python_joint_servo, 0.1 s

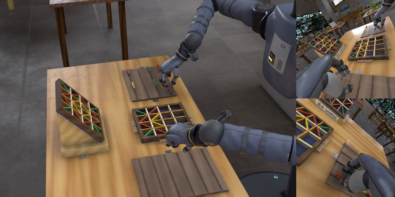R joints 83 74 -102 131 39 -63 75, 457 -279 38, 0 0 -100, 100 -5 0, 1, tips 15 38 124, 23 55 125, 6 54 126, -9 40 62, -21 40 56. L joints 58 62 -62 98 111 -48 -32, 541 203 93, -1 -34 -94, -58 77 -27, 24, tips 15 -27 124, 24 -66 125, 6 -66 126, -10 -40 66, -21 -39 60. Torso joints 623. Base. Camera 832 1222 929, -16 -84 -53, -98 20 -3
right.servo_j([1.454, 1.291, -1.786, 2.287, 0.687, -1.097, 1.306])
right.gripper.move(0.001)
right.move_thumb(0.015, 0.038, 0.124)
right.move_index(0.023, 0.055, 0.125)
right.move_middle(0.006, 0.054, 0.126)
right.move_ring(-0.009, 0.040, 0.062)
right.move_little(-0.021, 0.040, 0.056)
left.servo_j([1.019, 1.074, -1.079, 1.707, 1.942, -0.846, -0.554])
left.gripper.move(0.024)
left.move_thumb(0.015, -0.027, 0.124)
left.move_index(0.024, -0.066, 0.125)
left.move_middle(0.006, -0.066, 0.126)
left.move_ring(-0.010, -0.040, 0.066)
left.move_little(-0.021, -0.039, 0.060)
torso.move(0.623)
base.move(0.000, 0.000, 0.000)

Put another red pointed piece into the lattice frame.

right.servo_j([1.488, 1.188, -1.731, 2.307, 0.740, -1.269, 1.426])
right.gripper.move(0.000)
right.move_thumb(0.017, 0.054, 0.118)
right.move_index(0.022, 0.046, 0.122)
right.move_middle(0.005, 0.044, 0.122)
right.move_ring(-0.010, 0.040, 0.059)
right.move_little(-0.021, 0.039, 0.055)
left.servo_j([1.018, 1.072, -1.078, 1.702, 1.945, -0.847, -0.558])
left.move_thumb(0.015, -0.028, 0.124)
